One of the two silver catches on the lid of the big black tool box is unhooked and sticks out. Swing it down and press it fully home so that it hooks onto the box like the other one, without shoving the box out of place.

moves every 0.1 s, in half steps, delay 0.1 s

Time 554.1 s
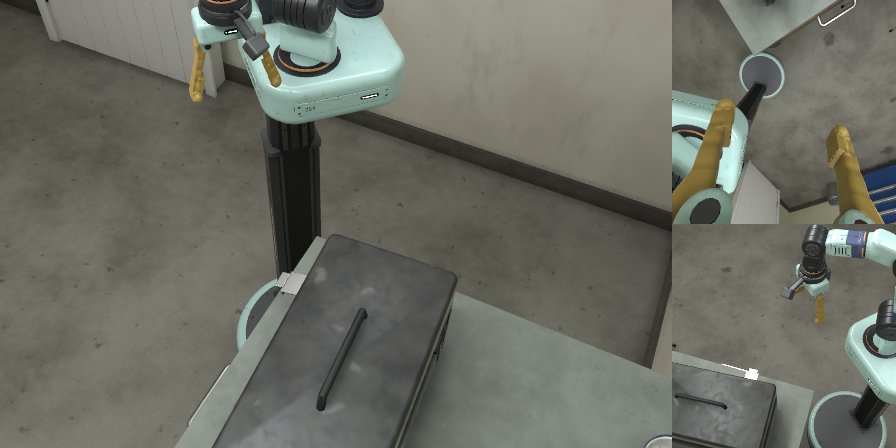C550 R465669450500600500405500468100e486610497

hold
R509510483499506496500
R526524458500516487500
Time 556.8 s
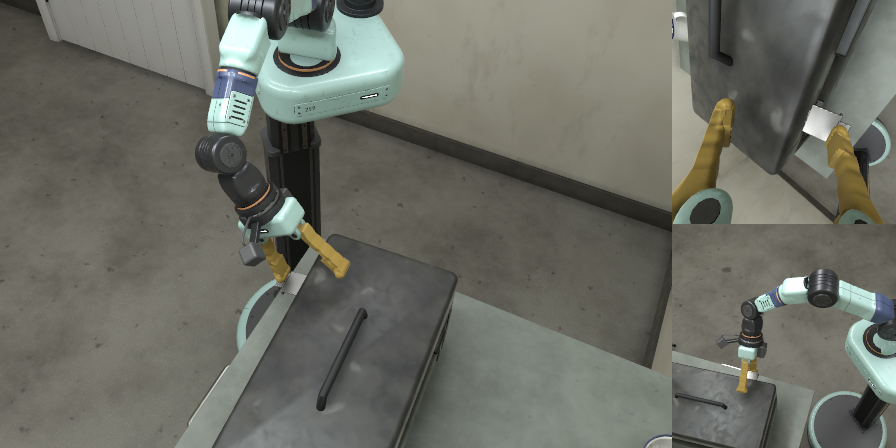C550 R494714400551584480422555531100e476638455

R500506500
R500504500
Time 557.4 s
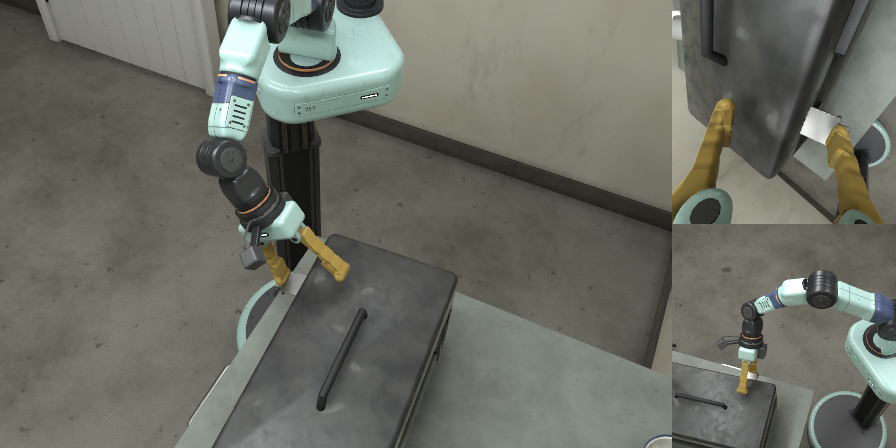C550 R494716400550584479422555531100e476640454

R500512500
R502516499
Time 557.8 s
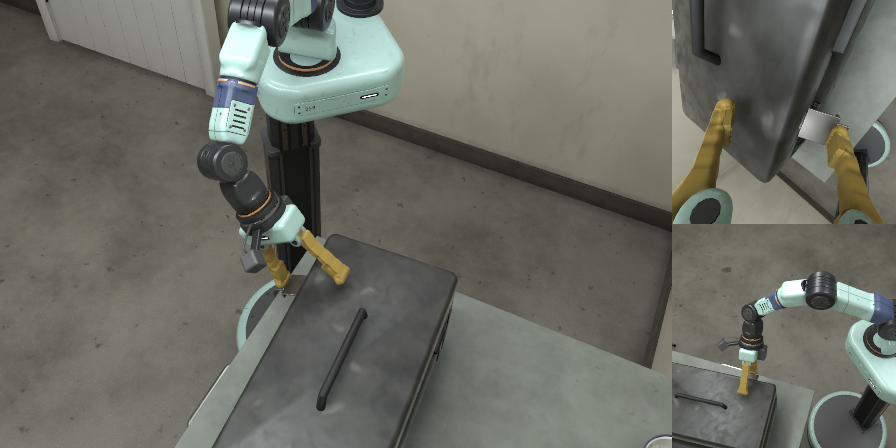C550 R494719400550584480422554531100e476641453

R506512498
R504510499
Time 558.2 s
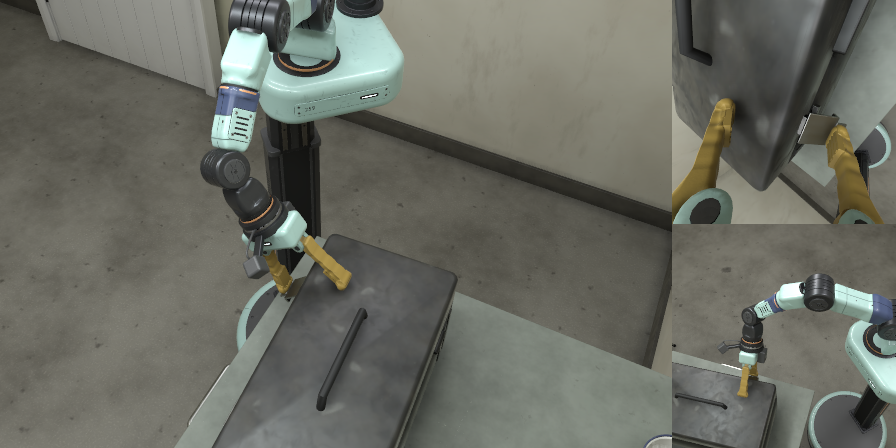C550 R495721400550584480422554531100e476642453

R500504500
R502506499500500497500
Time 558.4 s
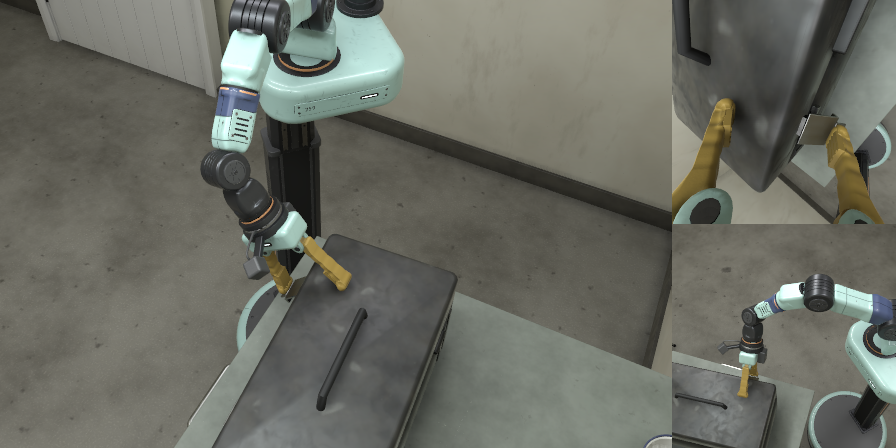C550 R495721400550584480422554531100e476643453

R502510499498500494500
R503512498497500492500
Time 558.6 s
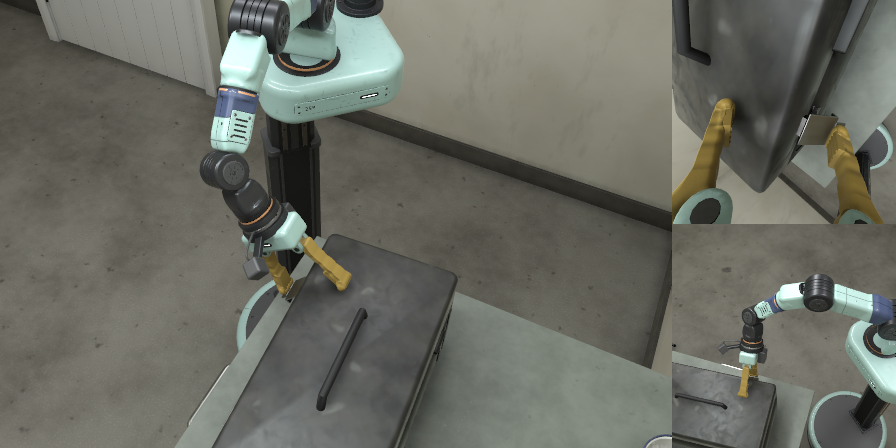C550 R495721400552583479423556531100e476643452

R503516498497500490500
R503518498497500490500
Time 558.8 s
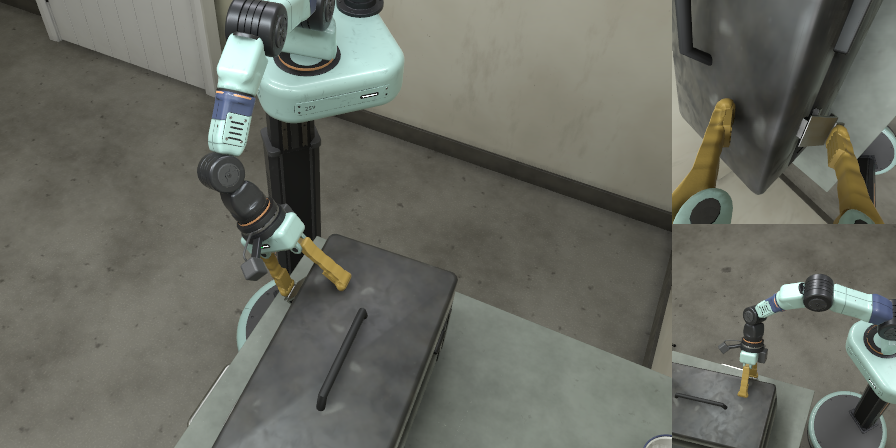C550 R495722400556579477426561530100e474645452

R503518498497502492500
R503518498498500494500
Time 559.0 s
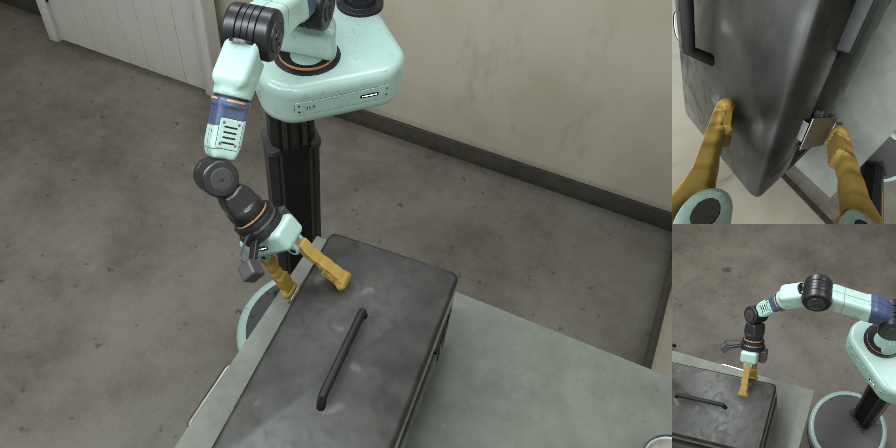C550 R496722400559577476429564529100e473646452

R503518498498500494500
R502518499500500497500
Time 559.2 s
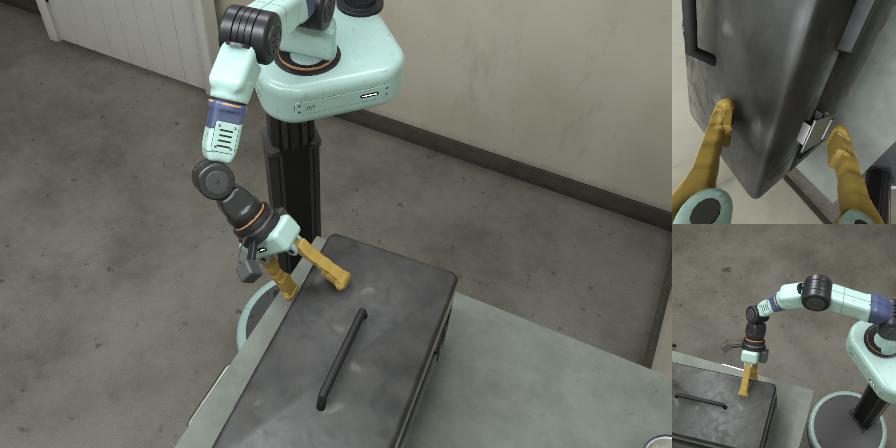C550 R496723399562574474432568528100e472647452

R502516499502500499500
R502516499502500499500
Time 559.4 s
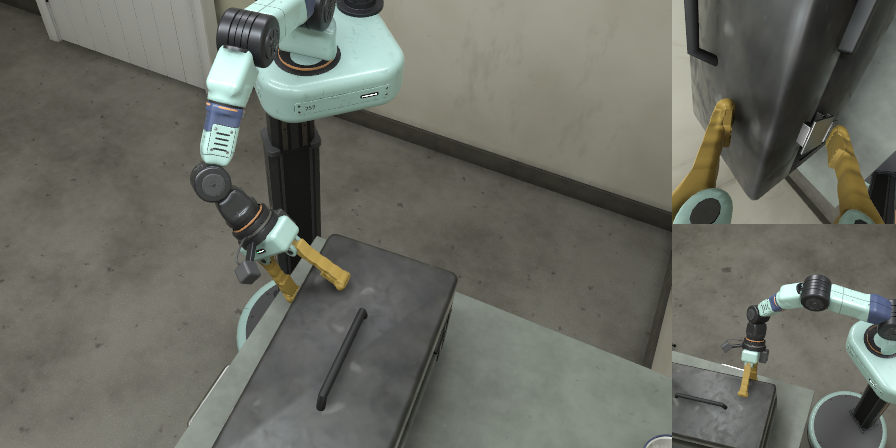C550 R496723399564572473434570527100e471648452

R502516499500500500500
R502516499501500502500
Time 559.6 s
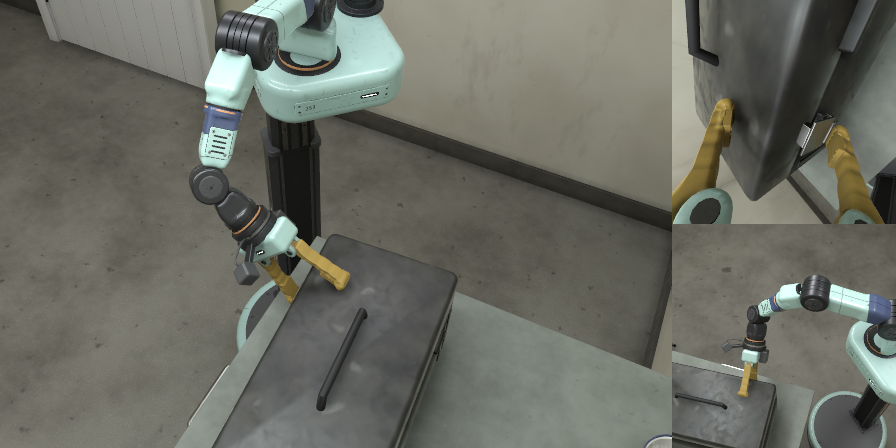C550 R497723399566570472435572527100e471649452

R502516499502498499500
R502516499502498499500
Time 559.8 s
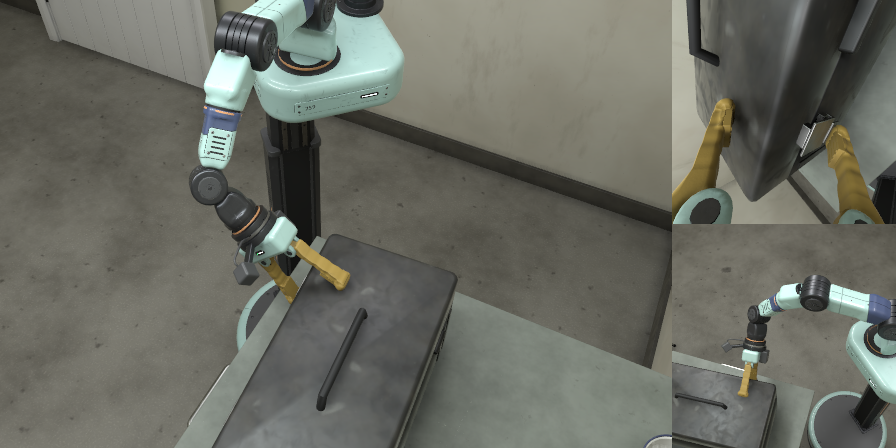C550 R497723399567568472437573526100e470650451

R502516499500500500500
hold
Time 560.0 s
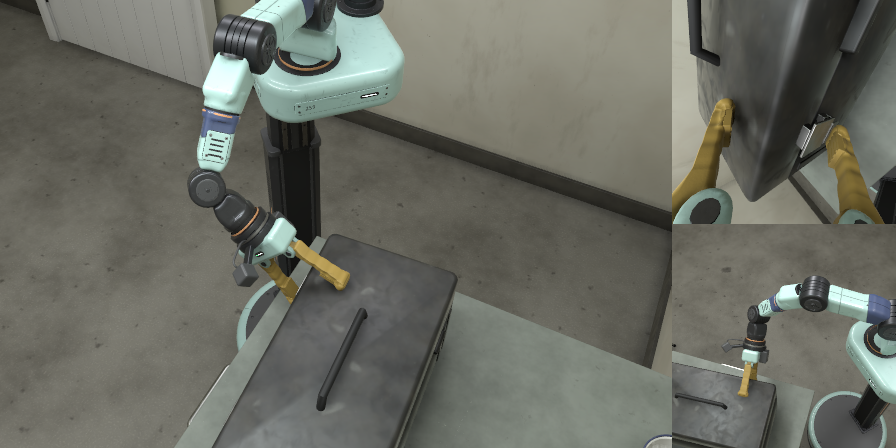C550 R497724399568567472438574525100e470651451

hold
hold
